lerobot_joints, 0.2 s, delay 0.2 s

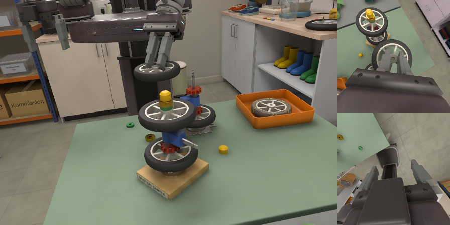R joints -6 5 21 121 0 34 6, 349 -156 261, 0 0 -100, 0 -100 0, 94. L joints 9 -6 56 111 133 25 21, 442 178 223, 61 -22 -76, -34 -94 0, 23. Torso joints 781. Camera 1057 308 394, -88 -16 -45, -13 99 -9
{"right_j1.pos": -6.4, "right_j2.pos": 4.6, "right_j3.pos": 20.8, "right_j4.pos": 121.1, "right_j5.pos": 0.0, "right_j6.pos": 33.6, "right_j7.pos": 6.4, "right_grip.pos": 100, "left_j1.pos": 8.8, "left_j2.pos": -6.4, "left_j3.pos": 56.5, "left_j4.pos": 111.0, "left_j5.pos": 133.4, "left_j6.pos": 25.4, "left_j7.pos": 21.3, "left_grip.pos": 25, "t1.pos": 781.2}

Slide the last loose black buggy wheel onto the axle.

{"right_j1.pos": -6.5, "right_j2.pos": 2.7, "right_j3.pos": 24.6, "right_j4.pos": 119.0, "right_j5.pos": -0.1, "right_j6.pos": 33.7, "right_j7.pos": 6.5, "right_grip.pos": 100, "left_j1.pos": 26.3, "left_j2.pos": -6.7, "left_j3.pos": 47.5, "left_j4.pos": 122.5, "left_j5.pos": 121.2, "left_j6.pos": 29.6, "left_j7.pos": 21.8, "left_grip.pos": 10, "t1.pos": 783.6}
